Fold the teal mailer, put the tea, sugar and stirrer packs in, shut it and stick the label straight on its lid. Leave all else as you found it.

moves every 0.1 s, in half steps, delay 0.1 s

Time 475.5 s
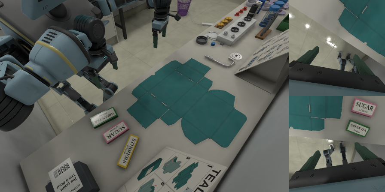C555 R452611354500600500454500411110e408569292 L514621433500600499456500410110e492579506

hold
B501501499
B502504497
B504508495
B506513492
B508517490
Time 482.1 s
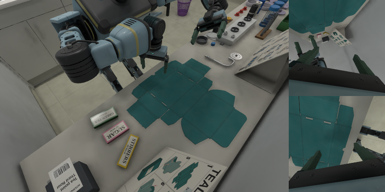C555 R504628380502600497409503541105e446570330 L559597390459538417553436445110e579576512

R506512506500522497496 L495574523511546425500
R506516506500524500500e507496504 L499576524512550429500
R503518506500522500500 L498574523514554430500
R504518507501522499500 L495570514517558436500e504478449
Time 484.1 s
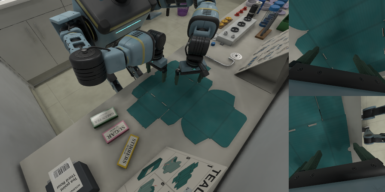C555 R506644383503600496431505572101e451577332 L548644370500600500401500489110e563571442

R499526501 L501530499
R499520501 L500524500
R500514500 L500520500
R501510499 L500520500
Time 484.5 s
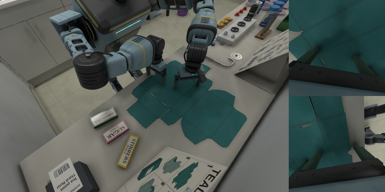C555 R506650383504600497432505573101e452580332 L548649370500600500401500489110e564573442

R501512499 L500524500
hold
hold
hold
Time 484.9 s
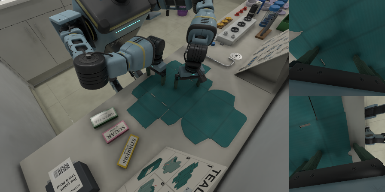C555 R506650383503600498432504573101e452580331 L548649370500600500401500489110e564573442

R508510491499500499500 L500530500
R515508487 L500534500
R518506484499500499500 L500536500
R518506484
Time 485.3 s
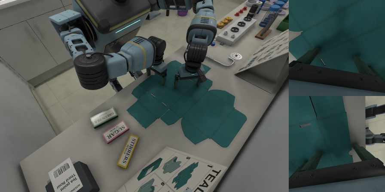C555 R507650383502600498431503573102e452581332 L548649370500600499401500489110e564574442

R512504487
R510500490
R510490490
R510478490
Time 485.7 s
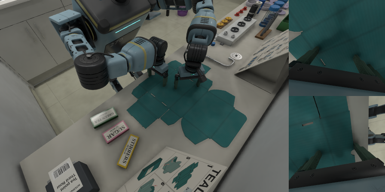C555 R508650382502600498431503572103e452580332 L548649370500600499401500489110e564574442

R514466486
R515464484
R507488493
R496518504
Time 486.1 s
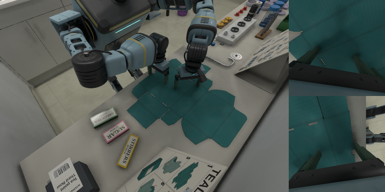C555 R509644381502600498431503572103e451578331 L548649369500600499401500489110e564573442

R493532507e503510500
R496532504e504508501
R504518496
R510502490
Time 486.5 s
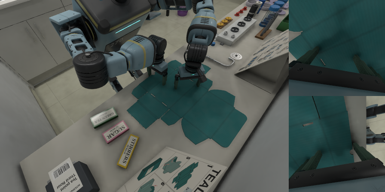C555 R508650382503600497431504573101e452580332 L548649369500600499401500489110e564573442

R511482486497502497500
R511466483494502494500
R514456477493500493500
R519454471493500493500
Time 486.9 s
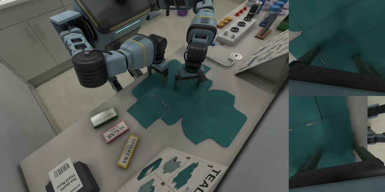C555 R509645381505600495432507573103e451576332 L548649369500600499401500488110e564574442

R526456464491500492500
R529462458491502492481
R522476454493502493500
R509488453494500494466
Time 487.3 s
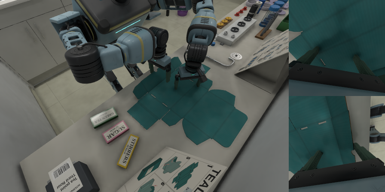C555 R512636375509599491432513572095e449572331 L548649369500600499401500488110e564574442

R497494448493500493500
R491502439491500492477e457492481
R487512435
R486522434494502497500
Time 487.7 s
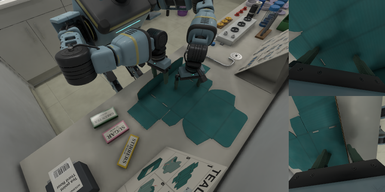C555 R511635365514598487433519571051e441571327 L548649369500600499401500487110e564573442

R493530441
R503534448497500500500
R508532460499500501500
R505526474500500503500
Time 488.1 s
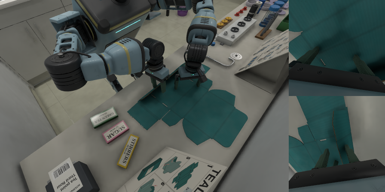C555 R510640355515598486433521572051e436575325 L548649369500600499401500487110e564573441

R502520483
R500514486
R486492495500500506500
R468466502504500510490
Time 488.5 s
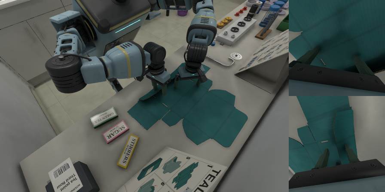C555 R510641354514598488433518572051e435575325 L548649369500600499401500487110e564573441

R448446511506500508500
R427442516504500504484
R404464528504500504500e429476490
R392494538504500507491e429486490 Le498508496
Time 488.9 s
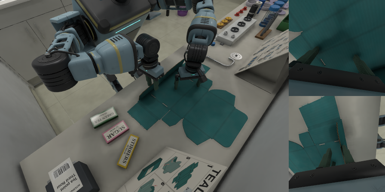C555 R497630357510599492433513573031e424570323 L548649369500600499401500487110e564573442

R396524539e438506490
R412546532504500504500e446522490
R448566514503500503500e470532491
R487568496
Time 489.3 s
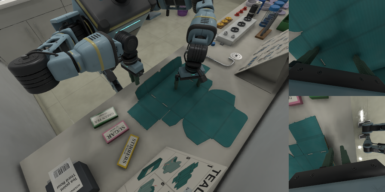C555 R476636365507600494432509573022e413574321 L548649369500600499401500487110e563573441

R504544493
R504516496
hold
hold
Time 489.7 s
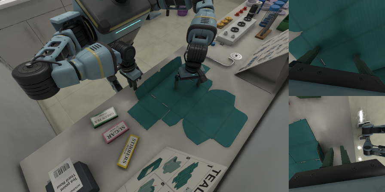C555 R476644365507600494432509573022e414577321 L548649369500600499401500487110e563573441

hold
R503502497
R504504496
hold
R503502497
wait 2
R525490468500496500508
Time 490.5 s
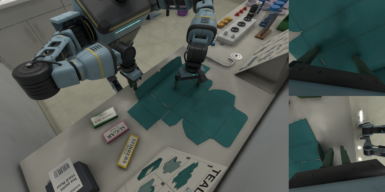C555 R476644364507600494432509573022e414577321 L548649369500600499401500487110e563573441

R548480444499494499524
R554480449497496497500
R552488472496500496515
R552492497493500493500e543484507
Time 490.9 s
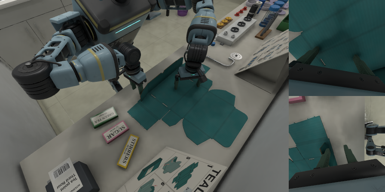C555 R485640356508599493430511571051e416576321 L548649369500600499401500487110e563573441

R554494516493500493500
R555498533493500493500
R552504544494500492489
R544506547496500493500
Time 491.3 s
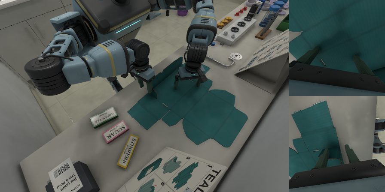C555 R496639360512598487431518570052e429574323 L548649369500600499401500487110e563573441

R535506544496500496469
R524508536497500497500
R515506525498500496481
R507504513498500496500
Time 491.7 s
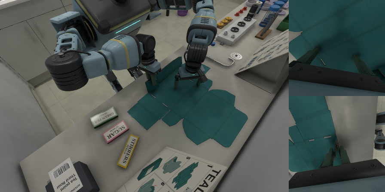C555 R502640369516597484432522570014e439574326 L548649369500600499401500487110e563573441

R503504506497498497500
hold
R504504501503500500520
R503502497506500503500
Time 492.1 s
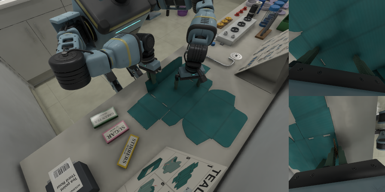C555 R502640370518597482433525569010e439574326 L548649369500600499401500488110e563573441

R497500489507498507540e489496497
R485490469509500508500e467492491
R476478452510500510500
R463464446512500511500
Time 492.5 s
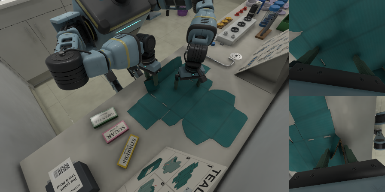C555 R500638366514598487432519570051e433573325 L548649369500600499401500488110e563573441

R458458446512496514507
R480464448509478511500
R507476449504456507509
R524482446500442506500
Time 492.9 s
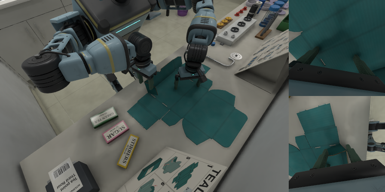C555 R494630355507600495423509563064e423572322 L548649369500600499401500488110e563573441

R530484443500434506510e504498501
R537490441502430504500
R544500445503428503509
R553514451503426503500
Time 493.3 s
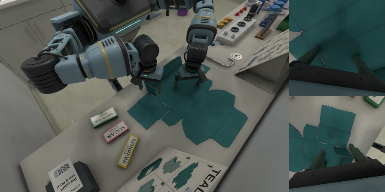C555 R500627344506600499402506519083e425574322 L548649369500600499401500488110e563573441

R558522453501426501509
R558526456501428501500
R557528458503432500505e547518512
R553536459501436499500
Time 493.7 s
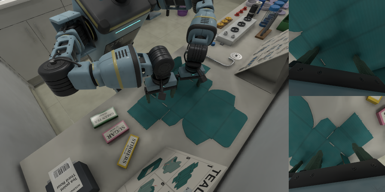C555 R512631334503600503406504466100e435579324 L548649369500600499401500488110e563573441

R549546461500444497500
R539556468500458497500
R526560475500472497500
R515556484499484499500
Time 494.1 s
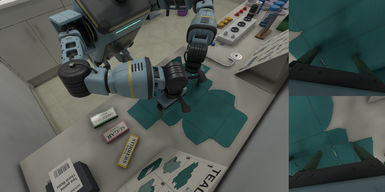C555 R521641327503600505425506435100e443585326 L548649369500600499401500488110e563573441

R508548491499492499500
R507538496500496500500
R503528497
hold
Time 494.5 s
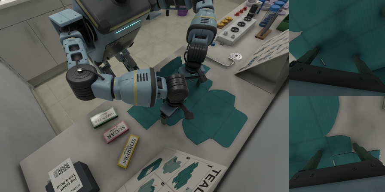C555 R522649325503600505429506430100e444589327 L548649369500600499401500488110e563573441

R501512499
hold
hold
R504510504501500499500
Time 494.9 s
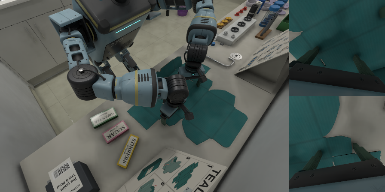C555 R522650325503600504429505430100e445589327 L548649369500600499401500488110e563573441

R507510510500500497500
R510510512
R512508514
R512506511
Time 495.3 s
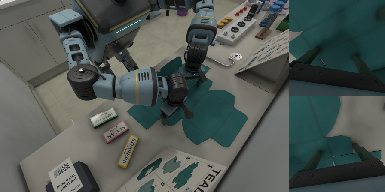C555 R522650326503600502429503430102e445589327 L548649369500600499401500488110e563573441

R509502508
R509492508
R510480510
R513466512
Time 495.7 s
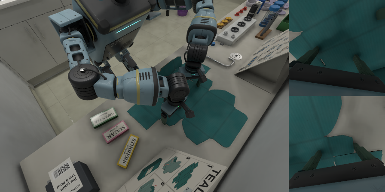C555 R523649326503600502429504430103e445588327 L548649369500600499401500488110e563573441

R514466514
R507492507
R497522497
R494536494
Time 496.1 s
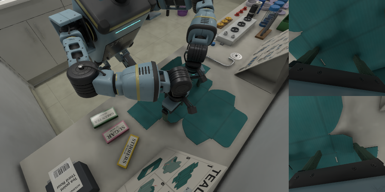C555 R523644327503600502429504430102e445587327 L548649369500600499401500488110e563573441

R497534497e497508497
R504520501e500504500
R510502507e506498503
R513484510504500498500
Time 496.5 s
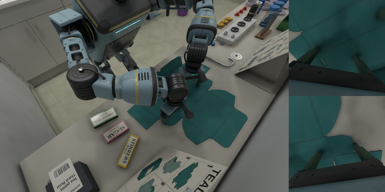C555 R522650326504600503429505430101e445588327 L548649369500600499401500488110e563573441

R516468512508500494500
R520460519508500491500
R526456525508500491507
R533460532510498490500
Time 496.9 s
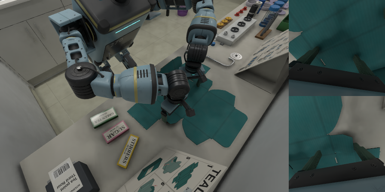C555 R524642327506600505428508431104e445585327 L548649369500600499401500488110e563573441

R538468536511498488490
R530478529512500490484
R525482521514500488471
R523492519514500486500
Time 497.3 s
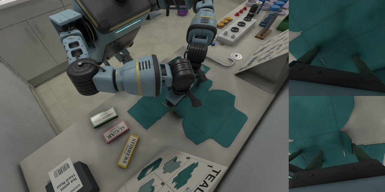C555 R530635334512598512430517431079e447584328 L548649369500600499401500488110e563573441

R523502519514500486479
R522514518514500488500
R520524516514502488500
R522532518512502490500
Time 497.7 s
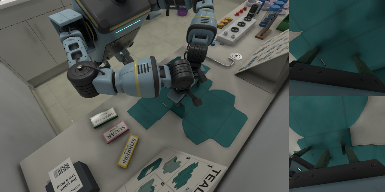C555 R534636338522595521432531433051e446588328 L548649369500600499401500488110e563573441

R523536519508500491500
R520538516
R514538511
R509532505
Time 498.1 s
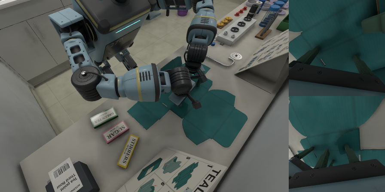C555 R538643342527593526434537435050e447593328 L548649369500600499401500488110e563573441

R506524500
R504516498
R503510497
R497484492495500509500
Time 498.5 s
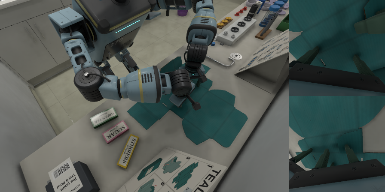C555 R539645343527593525434537435050e448594329 L548649369500600499401500488110e563573441

R490454485485500516500
R478438474478500520500
R467444465477500525500e510436510
R452452463481500520500
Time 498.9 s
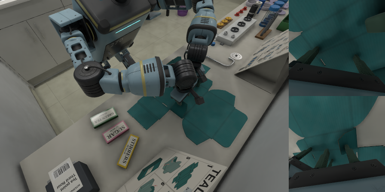C555 R535635339515598514430521432050e451583330 L548649369500600499401500488110e563573441

R438458466488500513511
R420474465492500509500
R407486464496500507522
R393498462499500504500
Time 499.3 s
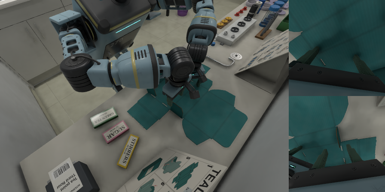C555 R520628332506600505429508430068e438578325 L548649369500600499401500488110e563573441

R386512463500500503515
R398536474
R418558488500500503509e416518487
R441570499e443520493
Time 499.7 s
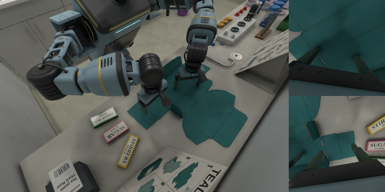C555 R497632327505600504428506430096e416581320 L548649369500600499401500488110e563573441

R462568502e463530495
R477564503e483528498
R490556502
R497542500
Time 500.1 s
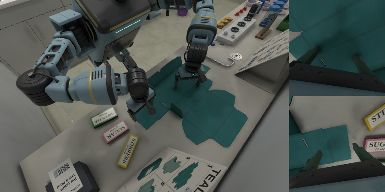C555 R489645328504600504428505430098e411586320 L548649369500600499401500488110e563572441

R499530499500500500503
R501516496
R501510496
hold
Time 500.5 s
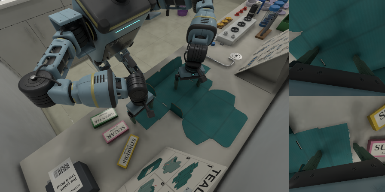C555 R488650328504600503428505430100e411587320 L548649369500600499401500488110e563573441

hold
hold
hold
R510510504
R519510509501500501500
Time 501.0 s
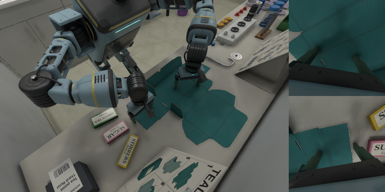C555 R489650328503600502428504430102e411587320 L548649369500600499401500488110e563573441

R522510512
R520508514503498497500
R513506510
R510500507503498497497
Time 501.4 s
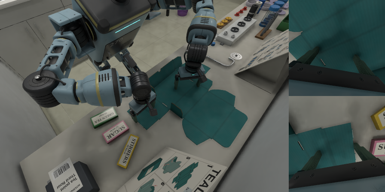C555 R490650329502600502428503431104e414587320 L548649369500600499401500488110e563573441

R512490508
R513474510
R519458515
R522458518503498497506
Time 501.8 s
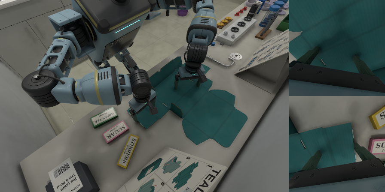C555 R491645330502600501428502431104e415585320 L548649369500600499401500488110e563573441

R511488505
R496526490
R493546487
R498542493e493512499
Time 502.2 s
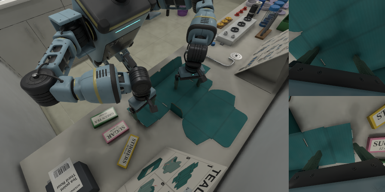C555 R490647329503600503429504430101e413587320 L548649369500600499401500488110e563573441

R506522500501500501510
R511502505
R513484507503500497493
R510468507506500494480
